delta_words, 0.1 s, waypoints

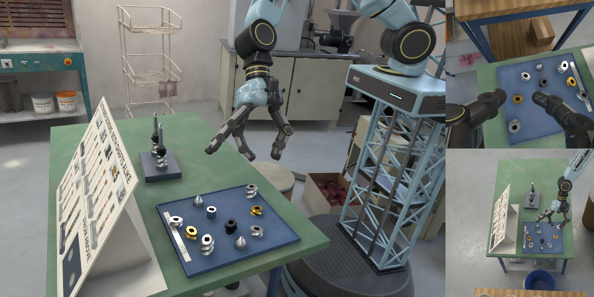R 118 342 660, 11 83 -54, -98 1 -18, 38, tips 0 -32 176, 30 125 157, 0 29 178, -30 125 157. Camera 532, 3 46 89, 100 -6 0

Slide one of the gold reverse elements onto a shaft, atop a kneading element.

R right 2 down 52 near 1 tipaway 1 cw 1 close 1t500500500i500500500m500500500r500500500
